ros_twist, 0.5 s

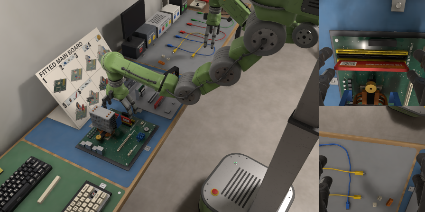R 479 -236 160, 0 0 -100, -34 94 0, 126, tips 18 -74 147, 18 74 147, -18 74 147, -18 -74 147. L 560 384 63, 1 0 -100, -98 -20 -1, 118, tips 18 69 147, 18 -66 146, -18 -67 147, -18 66 147. Base. Camera -148 957 930, 46 -56 -69, -78 -63 -2

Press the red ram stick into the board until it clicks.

right_twist: {linear: {x: 0.000, y: 0.000, z: 0.000}, angular: {x: 0.00, y: 0.00, z: 0.00}}
right_gripper: {position: 0.126}
right_thumb: {thumb_x: 0.000, thumb_y: 0.000, thumb_z: 0.000}
right_index: {index_x: 0.000, index_y: 0.000, index_z: 0.000}
right_middle: {middle_x: 0.000, middle_y: 0.000, middle_z: 0.000}
right_ring: {ring_x: 0.000, ring_y: 0.000, ring_z: 0.000}
left_twist: {linear: {x: 0.000, y: 0.000, z: 0.000}, angular: {x: 0.00, y: 0.00, z: 0.00}}
left_gripper: {position: 0.109}
left_thumb: {thumb_x: 0.000, thumb_y: -0.012, thumb_z: 0.000}
left_index: {index_x: 0.000, index_y: 0.007, index_z: 0.000}
left_middle: {middle_x: 0.000, middle_y: 0.008, middle_z: 0.000}
left_ring: {ring_x: 0.000, ring_y: -0.006, ring_z: 0.000}
cmd_vel: {linear: {x: 0.000, y: 0.000}, angular: {z: 0.000}}
